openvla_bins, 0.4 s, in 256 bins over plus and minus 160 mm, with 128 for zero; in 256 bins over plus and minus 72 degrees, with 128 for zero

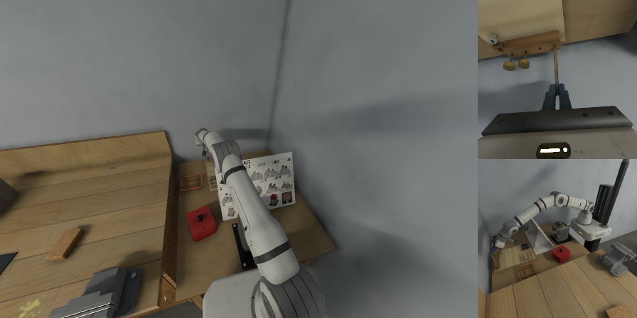R -219 -101 1082, -10 11 99, -99 10 -11, 7. Base. Camera 785, 0 -77 -64

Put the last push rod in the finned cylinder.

128 112 112 128 128 129 0 128 128 128
